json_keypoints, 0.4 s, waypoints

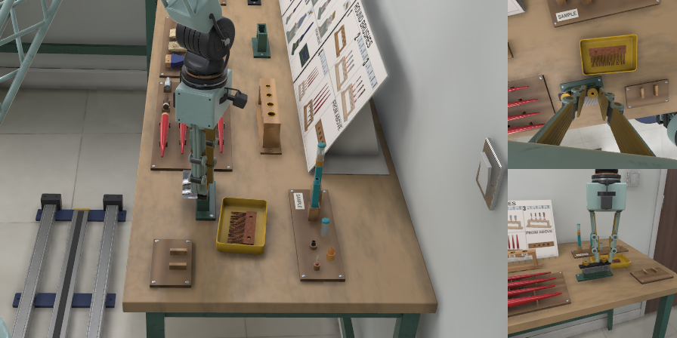R 547 -445 89, 0 0 -100, -94 34 0, 33. Base. Camera -917 -412 1136, 82 -8 -57, -6 -100 5
{"arm": {"points": [546.8, -445.0, 209.0, 572.1, -453.9, 89.1, 522.3, -435.9, 88.9]}, "base": [0.0, 0.0, 0.000]}

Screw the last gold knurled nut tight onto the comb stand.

{"arm": {"points": [547.0, -445.5, 208.7, 561.9, -454.7, 88.7, 532.7, -436.0, 88.7]}}
